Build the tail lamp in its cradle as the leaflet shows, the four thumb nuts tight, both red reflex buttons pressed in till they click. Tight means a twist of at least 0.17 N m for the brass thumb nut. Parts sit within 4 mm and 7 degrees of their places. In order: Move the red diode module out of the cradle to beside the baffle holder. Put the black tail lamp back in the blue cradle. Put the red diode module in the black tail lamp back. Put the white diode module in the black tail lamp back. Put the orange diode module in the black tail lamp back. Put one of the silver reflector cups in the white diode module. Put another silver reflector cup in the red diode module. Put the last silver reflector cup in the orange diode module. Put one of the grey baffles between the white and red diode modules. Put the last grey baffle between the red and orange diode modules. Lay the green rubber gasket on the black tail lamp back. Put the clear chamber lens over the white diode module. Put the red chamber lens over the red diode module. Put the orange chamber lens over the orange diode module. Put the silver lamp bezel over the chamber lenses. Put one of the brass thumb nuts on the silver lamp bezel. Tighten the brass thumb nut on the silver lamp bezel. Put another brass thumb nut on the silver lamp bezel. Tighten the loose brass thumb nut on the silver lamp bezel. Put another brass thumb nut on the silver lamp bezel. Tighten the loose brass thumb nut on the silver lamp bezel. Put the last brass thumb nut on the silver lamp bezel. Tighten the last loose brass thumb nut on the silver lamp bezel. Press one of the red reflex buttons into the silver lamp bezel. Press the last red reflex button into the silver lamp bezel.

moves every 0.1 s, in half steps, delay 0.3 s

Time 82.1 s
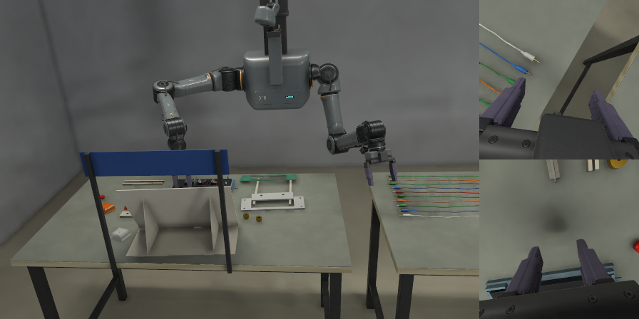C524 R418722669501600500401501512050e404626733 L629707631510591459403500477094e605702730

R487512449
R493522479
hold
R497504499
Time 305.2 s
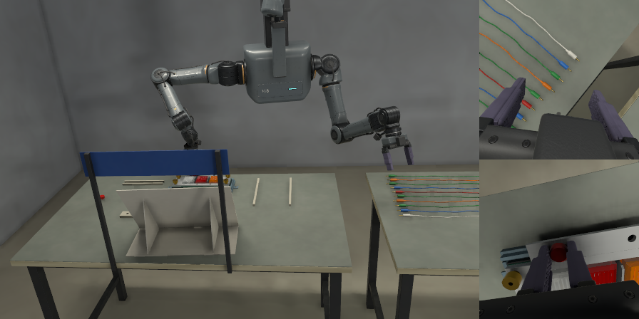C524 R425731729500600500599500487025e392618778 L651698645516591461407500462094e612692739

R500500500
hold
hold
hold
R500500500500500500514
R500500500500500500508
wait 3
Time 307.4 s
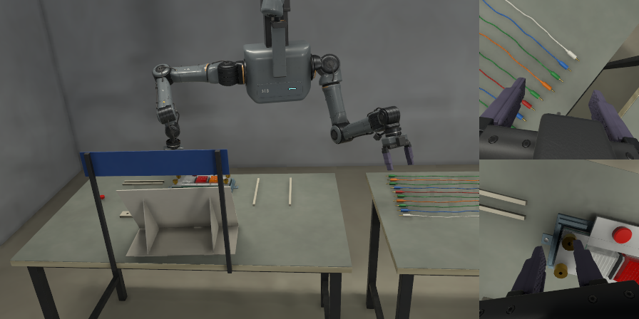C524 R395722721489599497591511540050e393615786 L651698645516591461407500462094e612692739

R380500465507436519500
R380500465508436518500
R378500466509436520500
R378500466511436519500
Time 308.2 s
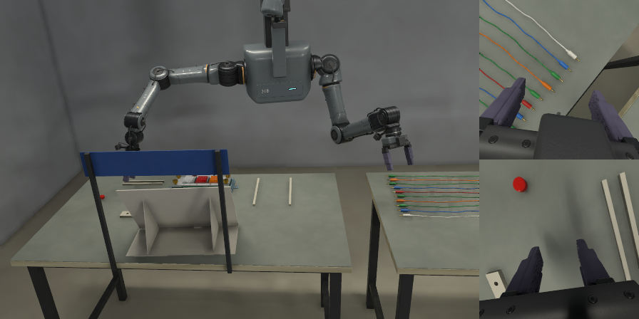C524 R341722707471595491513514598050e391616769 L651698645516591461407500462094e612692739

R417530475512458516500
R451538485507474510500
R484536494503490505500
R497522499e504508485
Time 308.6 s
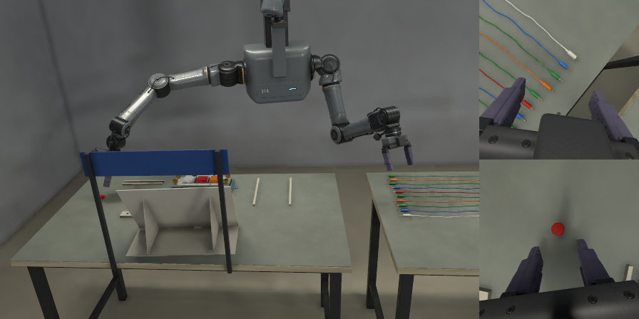C524 R318725701463592488473502596050e393624752 L651698645516591461407500462094e612692739

Re501498493
hold
hold
R497510499500500500488
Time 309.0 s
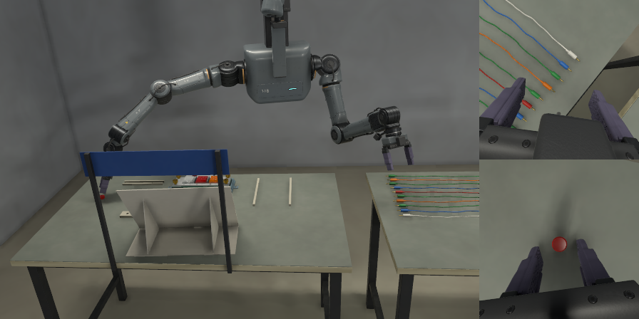C524 R316730700462591487468500595050e395627748 L651698645516591461407500462094e612692739

R492520497
R489530496
R487534495
R488530497
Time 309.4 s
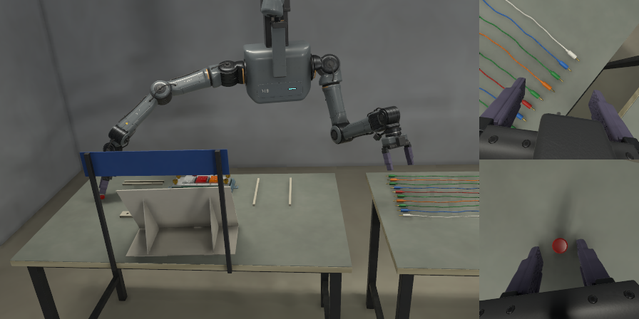C524 R315732700462591487468500595050e396629745 L651698645516591461407500462094e612692739

R492520497
hold
hold
R498500501
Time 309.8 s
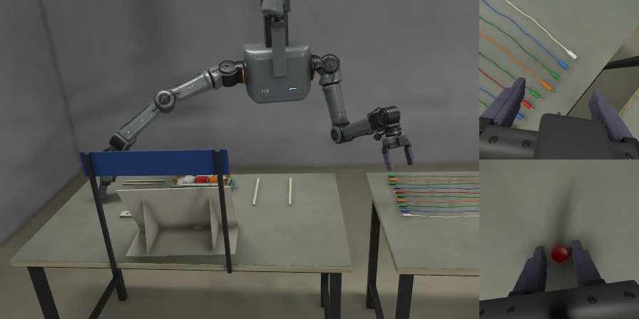C524 R313738699462592487468500595038e400639739 L651698645516591461407500462094e612692739

R500500500500500500478
hold
hold
hold
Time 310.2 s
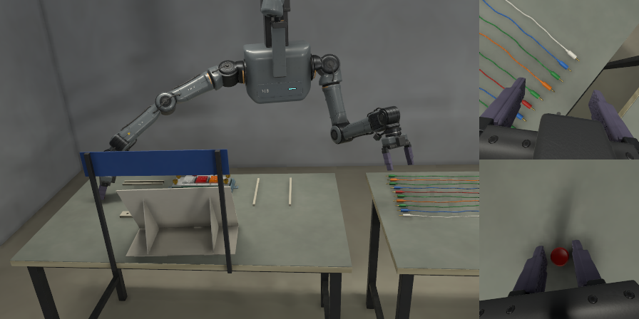C524 R313738699462591487468500595038e400639739 L651698645516591461407500462094e612692739

hold
hold
hold
hold
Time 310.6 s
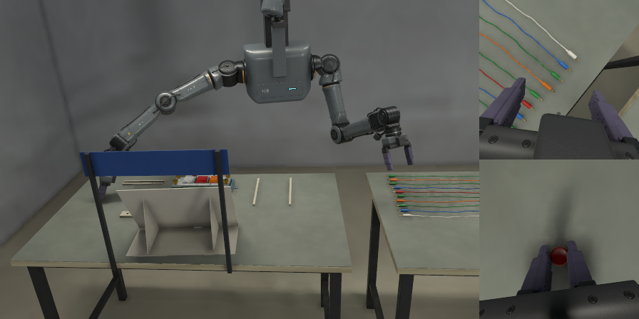C524 R313738699462591487468500595025e400639739 L651698645516591461407500462094e612692739

R500486500
R500468500
R505436502500504500500
R520418506499508498500
R558430515498520492500
R599456522499530489500
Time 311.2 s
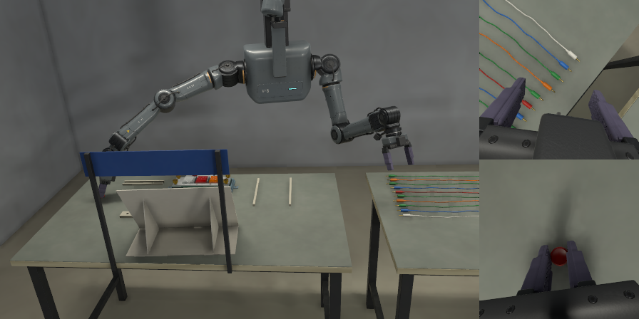C524 R313733699461591488469500595025e397630743 L651698645516591461407500462094e612692739

R622480525499536489500
R626494525499540489500
R626500525500542491500
R627502527502544490500
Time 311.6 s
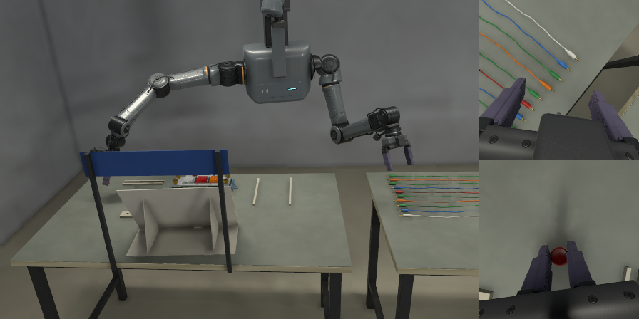C524 R328720703464593493486502599025e392618762 L651698645516591461407500462094e612692739

R628502529503544492500
R628502529502544495500e502504504
R626502529502544495500e502506495
R625502528505544496500e502504481
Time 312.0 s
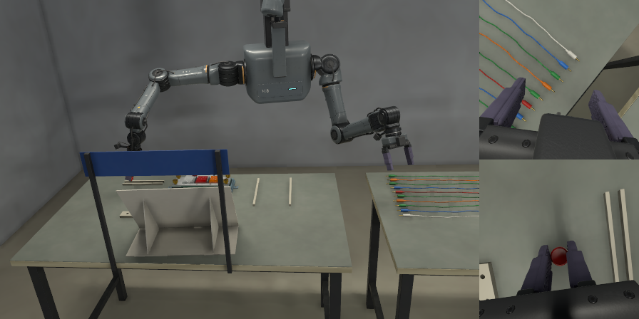C524 R356719708469595503518502598025e391616768 L651698645516591461407500462094e612692739

R627502527505544497500e501506469
R620502526505540497500
R587502521504530498500
R551502514504518498500
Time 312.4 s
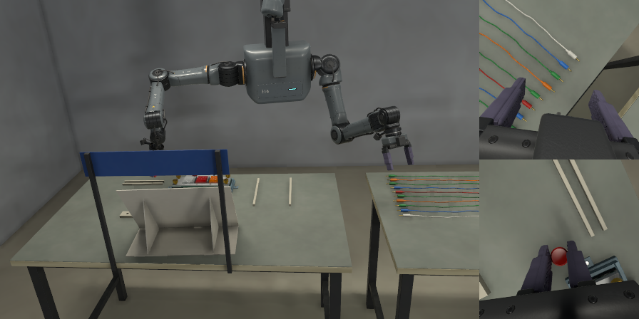C524 R384719714474596514548501587025e391617765 L651698645516591461407500462094e612692739

R533502509504512498500
R532500507503512501500
R534500506503512501500
R532502507502510499500
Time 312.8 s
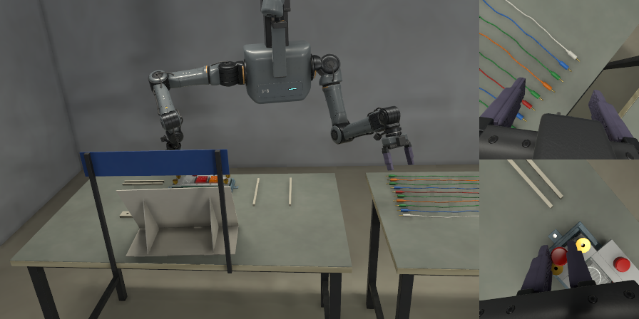C524 R401719718478595521564498577025e392618761 L651698645516591461407500462094e612692739

R532502507502510499500
R535500508500512500500
R556500511503518501500e507490464 Le498500501
R583500517505526502500e511486439
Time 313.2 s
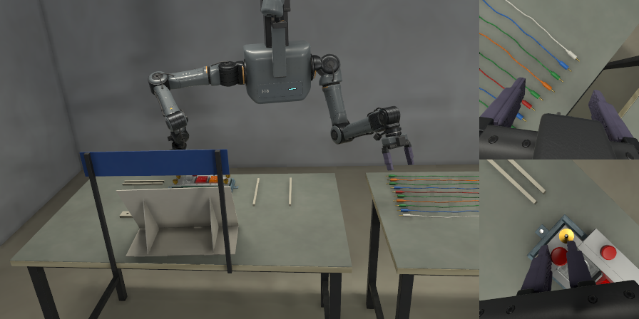C524 R408720719480595524571498571025e392619757 L651698645516591461407500462094e612692739

R609496520507536506500e520486416
R616496525507540506500e528494408
R617504529507540506500e535502409
R606514523507534506500e540508411
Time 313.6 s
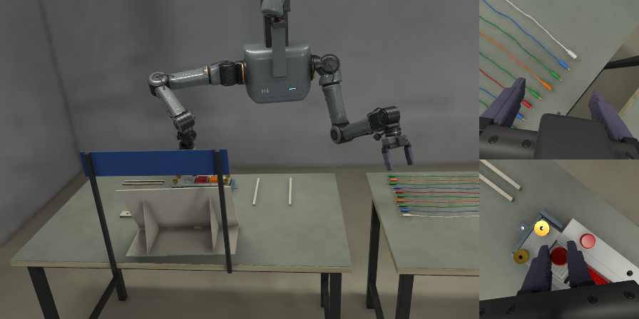C524 R423719722482594528581498558025e395617745 L651698645516591461407500462094e612692739

R582526519506526504500e539516427
R544532510504514500500e523518460
R514528502e510514484
R500516500e503508496
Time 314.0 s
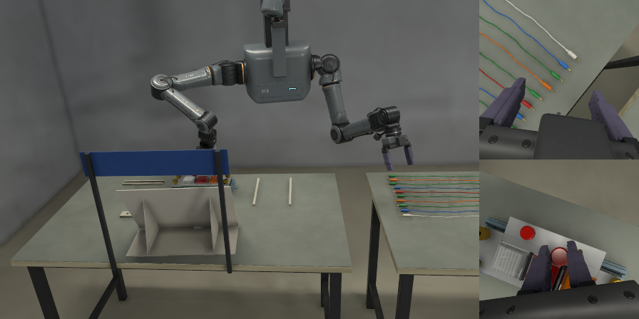C524 R446721727486592537594500535025e403619726 L651698645516591461407500462094e612692739

Re500500500
hold
R502500499498500501500
hold
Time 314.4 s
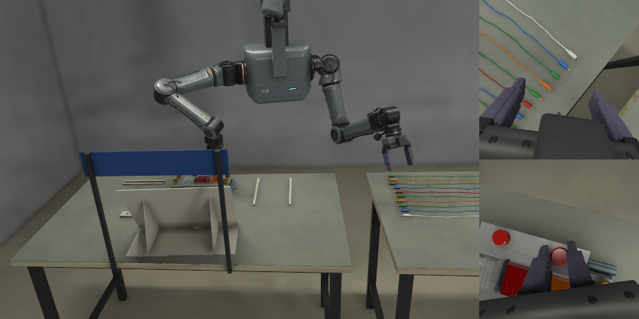C524 R449726728488591539595500531025e404620724 L651698645516591461407500462094e612692739

hold
hold
R500504500
R498508501
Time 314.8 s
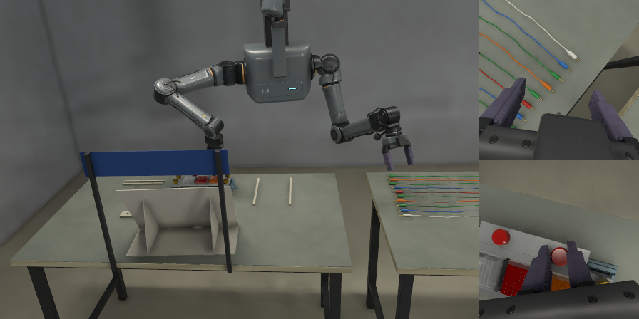C524 R450726727487591538595500531025e404620724 L651698645516591461407500462094e612692739

R498512501
R500512500
R500510500
R500510500
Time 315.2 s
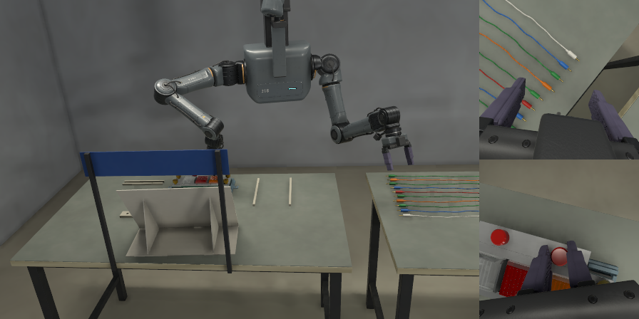C524 R449728728487591538595500531025e404621724 L651698645516591461407500462094e612692739

R500510500
R500508500
hold
hold
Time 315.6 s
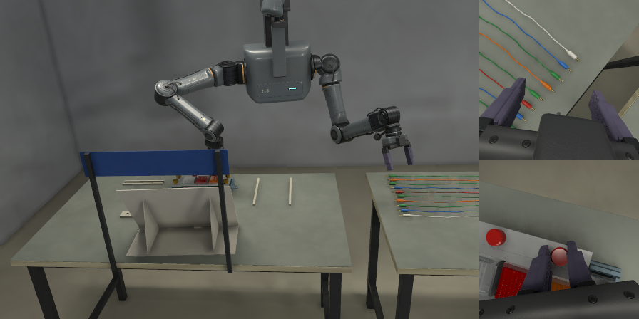C524 R449730728487591538595500531025e405622723 L651698645516591461407500462094e612692739

R500502500500500500514
R500502500500500500508
hold
hold
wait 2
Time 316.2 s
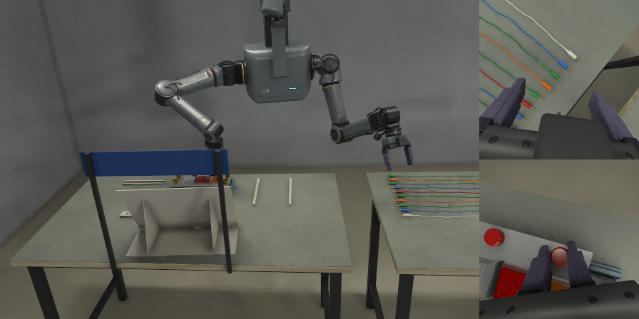C524 R450730727488591539595499531026e405622723 L651698645516591461407500462094e612692739

hold
R501492502
R501480502
R501456497497500499500
R500434491495500498527
